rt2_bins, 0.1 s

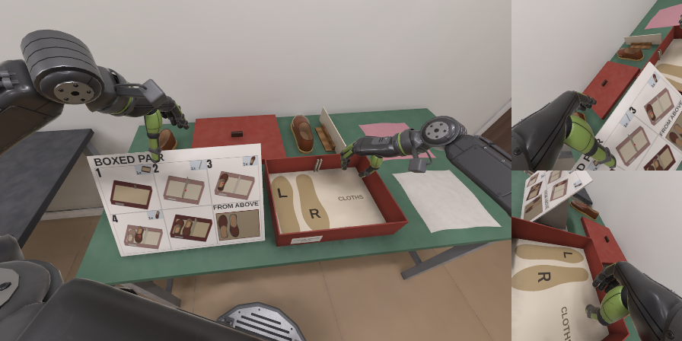R 566 -156 148, 4 7 -100, 33 94 8, 36, tips 15 21 124, 21 72 125, 4 72 125, -12 73 122, -28 75 109. L 387 304 310, -1 0 -100, -100 1 1, 96, tips 15 12 123, 21 -106 124, 4 -106 125, -13 -107 122, -28 -104 102. Base. Head 15 49. Camera 96 27 618, 63 17 -76, 26 -96 0

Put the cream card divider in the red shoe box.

0 128 128 128 128 128 128 159 128 128 128 128 128 128 128 128 128 128 128 128 128 128 128 128 128 128 128 128 128 0 128 128 128 128 128 128 128 128 128 128 128 128 128 128 128 131 117 132 128 128
